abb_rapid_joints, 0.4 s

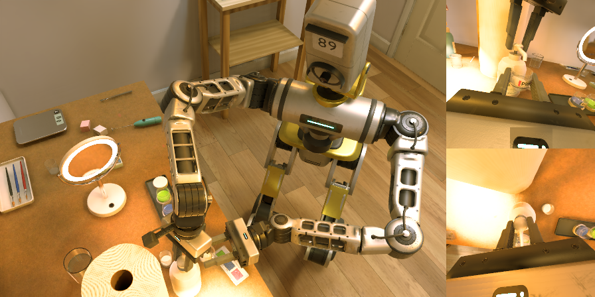R joints 118 24 -118 65 -69 81 -124, 587 -194 891, 18 -7 -98, -36 -93 0, 28. L joints 73 12 -95 92 151 36 104, 533 -164 842, 69 -72 0, -72 -69 0, 39. Torso joints 222. Base. Camera 902 39 1706, -61 -26 -75, -39 92 0
T_ROB_R: MoveAbsJ [117.9,23.8,-118.3,64.8,-69.4,80.9,-123.8], vmax, fine, tool0;
T_ROB_R: g_MoveTo 27.6;
T_ROB_L: MoveAbsJ [72.6,12.1,-95.0,92.0,151.4,36.3,103.7], vmax, fine, tool0;
T_ROB_L: g_MoveTo 39.4;
Set_torso [222.3];
Set_base [0.0,0.0,0.0];

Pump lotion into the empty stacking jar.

T_ROB_R: MoveAbsJ [118.5,23.4,-117.7,63.4,-68.7,82.7,-124.8], vmax, fine, tool0;
T_ROB_R: g_MoveTo 0.0;
T_ROB_L: MoveAbsJ [72.7,12.2,-95.0,92.1,151.5,36.3,103.7], vmax, fine, tool0;
T_ROB_L: g_MoveTo 1.3;
Set_base [-0.3,0.0,0.0];
